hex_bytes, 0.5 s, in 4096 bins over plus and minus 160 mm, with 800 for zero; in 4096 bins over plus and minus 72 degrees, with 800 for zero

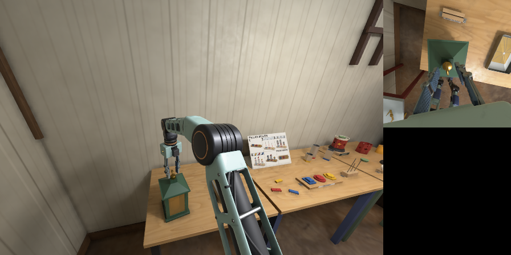R -105 494 567, 0 100 0, 76 0 65, 48. Base. Camera 784, 0 37 93, 100 0 0

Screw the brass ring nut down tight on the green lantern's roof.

8038007F77FE80415BA70800800800
